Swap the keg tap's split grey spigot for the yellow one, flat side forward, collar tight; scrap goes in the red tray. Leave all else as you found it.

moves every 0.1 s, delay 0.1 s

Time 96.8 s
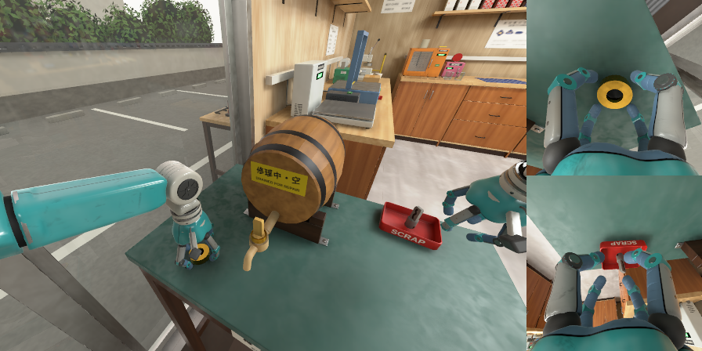C533 R600578318509594532478470593040t500473623i527500623m500527623r473500623e632518239 L461611327500600500462500408062t500538623i537500623m500462623r463500623e419535272 E502534

hold
hold
hold
L499502501t500492500i492500500m500508500r508500500
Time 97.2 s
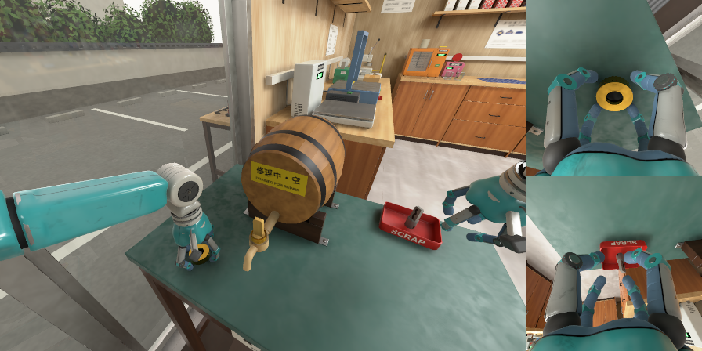C533 R600578318509594532478470593040t500473623i527500623m500527623r473500623e632518239 L461611327500600500462500408062t500538623i537500623m500462623r463500623e419535272 E502534

L499503501500499500500t500488500i488500500m500512500r512500500
Lt500488500i488500500m500512500
Lt500494499i490500498m500510498r510500498
Lt500486494i479500491m500522491r522500491
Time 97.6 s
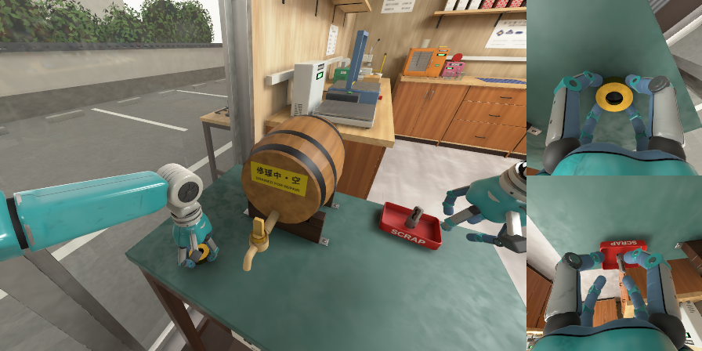C533 R600578318509594532478470593040t500473623i527500623m500527623r473500623e632518239 L461612327500600500462500407045t500529624i529500623m500470624r470500624e419536272 E502534

Lt500477488i468500482m500534481r534500481
Lt500475487i466500480m500535479r536500479
hold
hold
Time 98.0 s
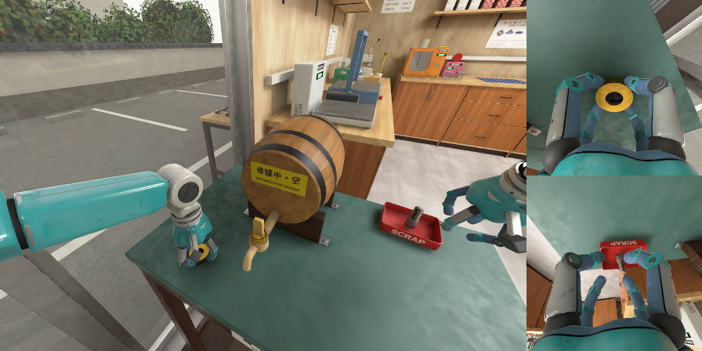C533 R600578318509594532478470593040t500473623i527500623m500527623r473500623e632518239 L461612327500600500462500407042t500527622i527500622m500472622r472500622e420536272 E502534

hold
L500499501
L500496501500501500500
L499491501
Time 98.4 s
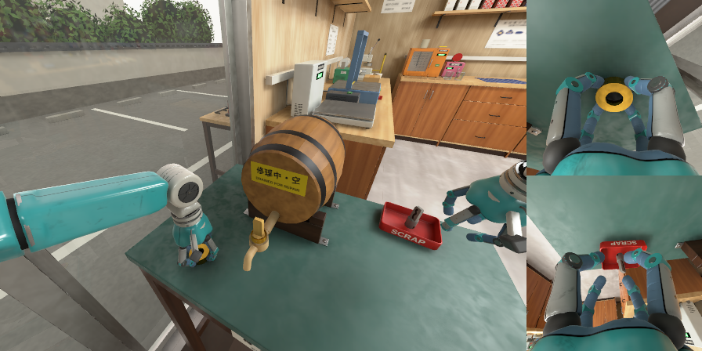C533 R600578318509594532478470593040t500473623i527500623m500527623r473500623e632518239 L461611327500600500462500407042t500527622i527500622m500472622r472500622e419535272 E502534

L499486501500499500500
L499478501502493499500
L500468501504486498500
L501458500506478497500
